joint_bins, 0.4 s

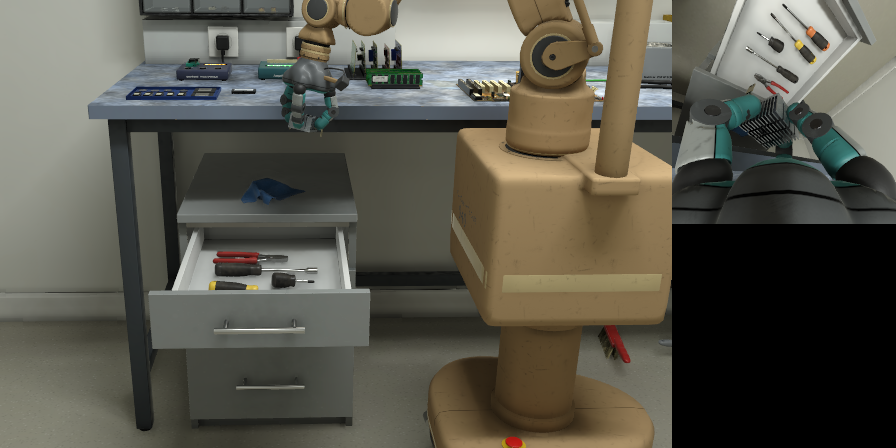R joints 23 25 144 9 81 -32, 489 -160 368, 20 7 -98, 97 13 21, 38, tips 0 -38 119, 13 7 121, -32 18 119. Torso joints 18. Camera 491 1389 709, -4 -94 -35, -100 4 1

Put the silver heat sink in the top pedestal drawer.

118 165 147 121 135 83 45 128 128 128 128 128 128 128 128 128 128
